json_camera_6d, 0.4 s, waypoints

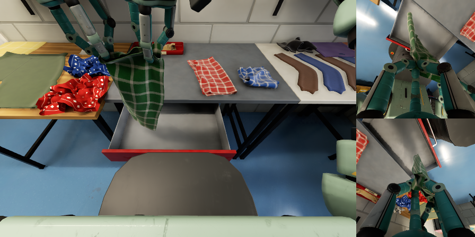R -59 -146 291, -14 54 83, -89 30 -34, 0, tips 0 -5 147, 9 6 149, -6 2 148. L -163 -146 292, 17 62 77, 50 -73 47, 3, tips 0 12 144, 7 -3 143, -8 -5 143. Base. Head 0 52. Camera 1202, 0 -62 -79
{"right": {"position": [-0.059, -0.146, 0.291], "rotation": [0.432, 0.787, -0.441, -0.891, 0.297, -0.343], "gripper": 0.000, "thumb": [0.000, -0.005, 0.147], "index": [0.009, 0.006, 0.149], "middle": [-0.006, 0.002, 0.148]}, "left": {"position": [-0.163, -0.146, 0.292], "rotation": [-0.850, -0.298, 0.433, 0.497, -0.727, 0.474], "gripper": 0.003, "thumb": [0.000, 0.012, 0.144], "index": [0.007, -0.003, 0.143], "middle": [-0.008, -0.005, 0.143]}, "base": [0.000, 0.000, 0.000], "head": [0.002, 0.900]}

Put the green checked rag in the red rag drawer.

{"right": {"position": [-0.061, -0.105, 0.295], "rotation": [0.439, 0.766, -0.470, -0.888, 0.289, -0.358], "gripper": 0.048, "thumb": [0.000, 0.025, 0.126], "index": [-0.030, -0.018, 0.112], "middle": [0.031, -0.018, 0.112]}, "left": {"position": [-0.165, -0.106, 0.295], "rotation": [-0.850, -0.298, 0.435, 0.498, -0.726, 0.475], "gripper": 0.021, "thumb": [0.000, -0.011, 0.130], "index": [-0.020, 0.011, 0.121], "middle": [0.019, 0.011, 0.120]}, "base": [0.000, 0.000, 0.000], "head": [0.002, 0.900]}
